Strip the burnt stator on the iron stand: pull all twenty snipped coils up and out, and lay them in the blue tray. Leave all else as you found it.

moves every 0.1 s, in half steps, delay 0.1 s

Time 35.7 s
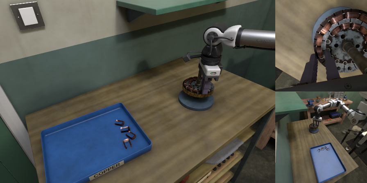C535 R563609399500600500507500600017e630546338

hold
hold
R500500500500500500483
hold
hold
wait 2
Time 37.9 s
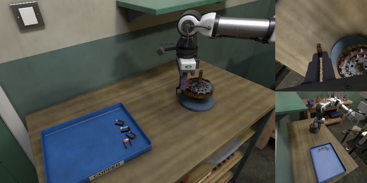C535 R534597387500600500507500600007e618541346

R398526454486500502500
R399526452480500502500
R399526452478500503500
R399524452478500503500
R399524452478500503500
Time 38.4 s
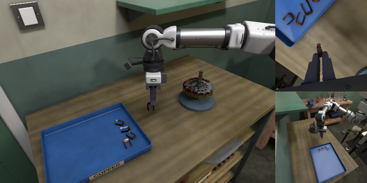C535 R504604373499598482507518598007e593546361

R397524452478500503500
R404532456476500503500
R416548460476500503500
R440558471480502502500
R468560484486502502500
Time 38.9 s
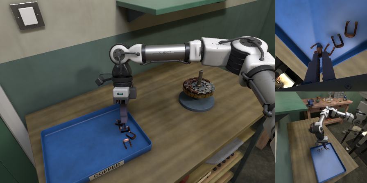C535 R480615362497592462507538592007e571558368

R489546493492500501500
R498526498496500500500
R500512500
hold
hold
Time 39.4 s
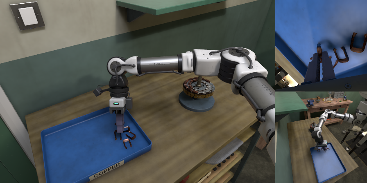C535 R479622361497591458507542590007e570563368

R502504500500500500510
R502504500502500500509
hold
hold
hold
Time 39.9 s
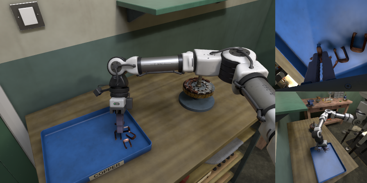C535 R479623361497591458507542591017e570563368

hold
R503488508
R510468519
R530456531502502500500
R557456537506506499500
